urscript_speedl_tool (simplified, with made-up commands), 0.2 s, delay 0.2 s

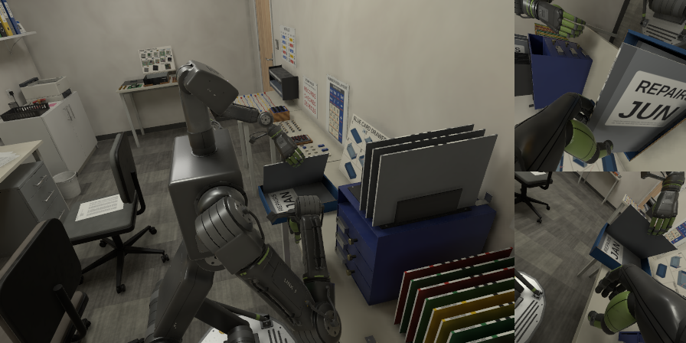R 58 721 778, 0 100 1, -15 -1 99, 32, tips 15 23 124, 21 70 126, 4 71 125, -13 71 122, -27 73 109. L 101 644 1164, 51 79 33, -22 -25 94, 35, tips 15 -22 125, 21 -71 126, 5 -72 126, -12 -72 122, -28 -74 109. Base. Camera 834, -5 50 86, 99 10 0

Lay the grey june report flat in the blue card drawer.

right: speedl(in_tool([-0.003, 0.000, 0.001, 0.00, 0.00, 0.00]), a=5)
right: rq_move(170)
right: set_thumb([0.000, 0.000, 0.000])
right: set_index([0.000, 0.000, 0.000])
right: set_middle([0.000, 0.000, 0.000])
right: set_ring([0.000, 0.000, 0.000])
right: set_little([0.000, 0.000, 0.000])
left: speedl(in_tool([0.042, -0.155, 0.062, 0.00, 0.00, 0.00]), a=5)
left: rq_move(163)
left: set_thumb([0.000, 0.000, 0.000])
left: set_index([0.000, 0.000, 0.000])
left: set_middle([0.000, 0.000, 0.000])
left: set_ring([0.000, 0.000, 0.000])
left: set_little([0.000, 0.000, 0.000])
set_base([0.000, 0.000, 0.00])
